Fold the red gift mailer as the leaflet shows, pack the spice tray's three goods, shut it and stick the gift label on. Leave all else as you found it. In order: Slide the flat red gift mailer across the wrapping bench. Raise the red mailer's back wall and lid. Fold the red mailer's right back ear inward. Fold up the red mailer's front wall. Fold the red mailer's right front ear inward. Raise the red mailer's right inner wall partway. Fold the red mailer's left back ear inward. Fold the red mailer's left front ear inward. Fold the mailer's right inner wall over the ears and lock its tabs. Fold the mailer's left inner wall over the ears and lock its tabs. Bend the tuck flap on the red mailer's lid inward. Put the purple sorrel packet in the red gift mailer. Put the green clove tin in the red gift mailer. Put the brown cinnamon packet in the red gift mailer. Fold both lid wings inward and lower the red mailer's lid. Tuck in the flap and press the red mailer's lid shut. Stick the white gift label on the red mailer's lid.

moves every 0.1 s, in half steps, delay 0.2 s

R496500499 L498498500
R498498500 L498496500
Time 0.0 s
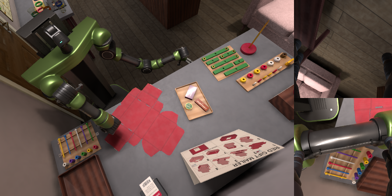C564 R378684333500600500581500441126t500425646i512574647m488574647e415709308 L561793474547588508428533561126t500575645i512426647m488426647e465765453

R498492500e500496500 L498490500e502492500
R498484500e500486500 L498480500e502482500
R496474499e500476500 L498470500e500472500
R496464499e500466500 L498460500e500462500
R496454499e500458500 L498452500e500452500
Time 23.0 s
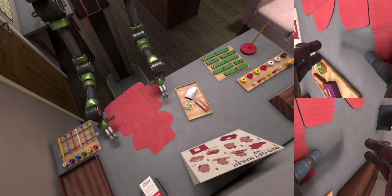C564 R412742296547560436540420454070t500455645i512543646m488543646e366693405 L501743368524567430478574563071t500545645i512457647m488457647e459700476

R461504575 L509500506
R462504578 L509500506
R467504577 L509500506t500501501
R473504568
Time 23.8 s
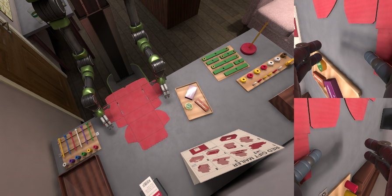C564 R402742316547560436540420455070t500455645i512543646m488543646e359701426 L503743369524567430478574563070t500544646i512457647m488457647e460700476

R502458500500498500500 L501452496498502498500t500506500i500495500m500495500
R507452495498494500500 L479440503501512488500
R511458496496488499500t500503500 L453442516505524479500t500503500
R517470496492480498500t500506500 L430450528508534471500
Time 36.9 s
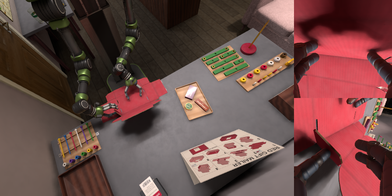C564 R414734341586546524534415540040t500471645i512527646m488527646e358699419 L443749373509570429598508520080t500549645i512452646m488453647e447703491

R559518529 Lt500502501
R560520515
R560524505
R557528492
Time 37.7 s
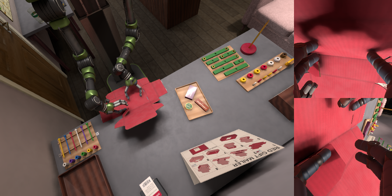C564 R430739347586545525533415540039t500471645i512527646m488527646e361700422 L443749373509570429598508520079t500549646i512452646m488453647e447703491

R462472516 L502506502t500503500
R433462514 L502494502
R414458499t500499500 L502480502
R407462475 L502464502
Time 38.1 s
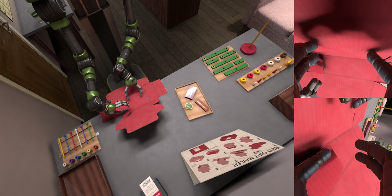C564 R431740347586545525533415540039t500471645i512527646m488527646e361700422 L444749373509570429598508520079t500549646i512452646m488453647e447703491

R408468461500502500500 L500454500502500502500t500505500i500495500m500494500
R425480498504514499500 L501460494508500502500t500512500i500487500m500486500
R444494551510528500500 L504470482518498502500t500516500i500482500m500481500
R463504602515540499500 L509476469530498503500
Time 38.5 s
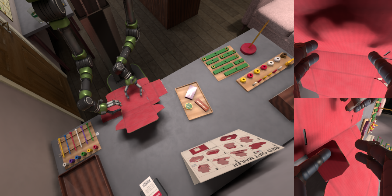C564 R418734345586545524534415540039t500471645i512527646m488527646e358700422 L444745373508570429598509520084t500552646i512451647m488452647e447703492

R478508626515546499500 L513478462540498505500
R488508637515548499500 L514482454548496506500
R496506636515548499500 L515486452550496505500
R500504637516548503500 L515500452552496505500
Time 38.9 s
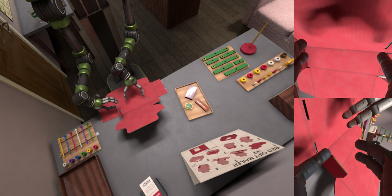C564 R410734354589544512539413529040t500471645i512527646m488527646e354703438 L445741369508579439597508522117t500568646i512434647m488434647e445702483

R502504638517548506500 L516512456552498505500
R502504638516548502500 L514526466552498505500
R500508637515548495500 L511536476548498505500
R499516635514548493500 L507540485540498505500
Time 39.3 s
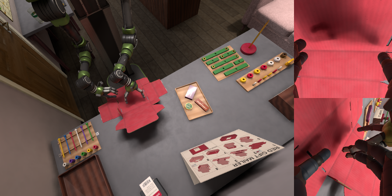C564 R410735374589545492546412510040t500471645i512527646m488527646e349701465 L447742362506592462597504525118t500568646i512433647m488433647e443696464

R497528626514548493500 L506538493530498503500
R496560591511540494500 L505532497518498502500
R497586549509530496500 L504526499
R509586488506518499500
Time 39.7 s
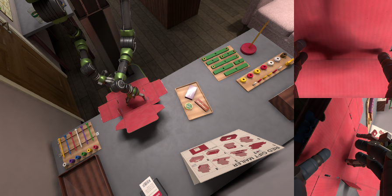C564 R410737394585545473545411492040t500471645i512527646m488527646e335692486 L448748359504599484596500527118t500568646i512433647m488433647e442688449

R522568446 L502512500502500500500
R524538440502504500500
R518518457
Li500502501
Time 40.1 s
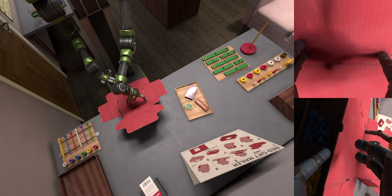C564 R411749397582545464542411482040t500471645i512527646m488527646e329691486 L449750359503599488596500527119t500568646i512432646m488433647e442686446

R501502494
hold
Li500503502
R500494500
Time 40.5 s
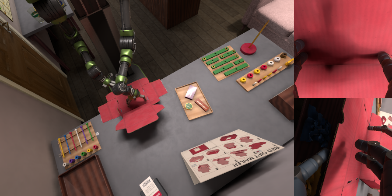C564 R413752392581545464541411481040t500471645i512527646m488527646e332693482 L449750359502599489596501527119t500568646i512432646m488433647e442686446

R494472501496500501500
R486448499493498503500 Lt500499499i500503501
R485434495493492503500
R490434488497484503500 Li500504501
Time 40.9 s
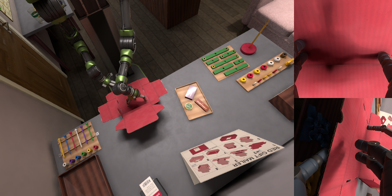C564 R412750391581545464542411482040t500471645i512527646m488527646e332693482 L449750359502599489596501527119t500568646i512432647m488433647e442686446

R500438480499476506500t500502500
R508442473501468506500
R514448464500464508500t500505499 Li500508503
R520452457500462508500t500507499 Lt500501501
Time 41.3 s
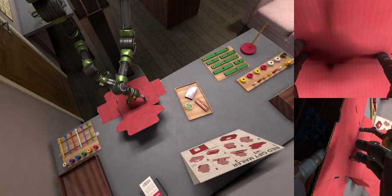C564 R411741390583547470545412487043t500467646i512527646m488527646e335693483 L449749359501599488596502527119t500567645i512429645m488433647e442686445

R523460450500460508500 Li500510504
R526468446500460508500t500508499
R529476443500460508500t500508499 Li500511503
R531484441500460508500 Li500512503
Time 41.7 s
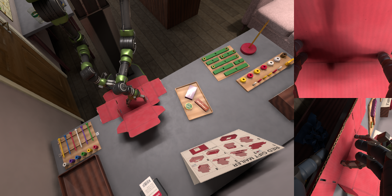C564 R413734385585551487551414496042t500468646i512527646m488527646e342698473 L449749358501599488596503528120t500568646i512429646m488433647e443686445

R531494441498462510500t500507498 Lt500499500i500507502
R531502441498464510500 Lt500495501m500503500
R531512443498470510500t500507498 Lt500491502i500508502m500506501
R527520451498474508500t500505499 Lt500490502i500508502m500506501
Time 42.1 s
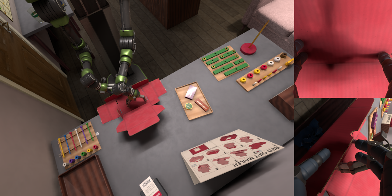C564 R417732377584555504554416506039t500471645i512527646m488527646e349702457 L449750358501599488596502528120t500569645i512430646m488433647e442686445

R520518465t500503500 Lt500494502i500507502m500503501
R512510484t500500501 Lt500497501i500506502m500499500
R497492516498496498500t500499501 Lt500499501
R481480547500498492500t500498501 Lt500499500i500505501m500497499
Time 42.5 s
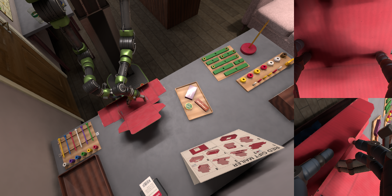C564 R421735370580558515556419514034t500476644i512527646m488527646e354703444 L449750358503599488596500528113t500565646i512431646m488439648e442686445

R467482577501498488500t500497501 Lt500501500i500504501
R459494591503500484500t500496501
R456518595503500484500 Li500503501m500498500
R454538586503498484500t500497500
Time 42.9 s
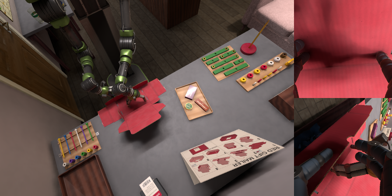C564 R418733376582555516553417514036t500474645i512527646m488527646e352703448 L449750358503599488596500528115t500566646i512431646m488436647e442686445

R443536547503492486500 Lt500501500
R429526505502484492500t500499500
R419512470501478496500
R414506452500474498500
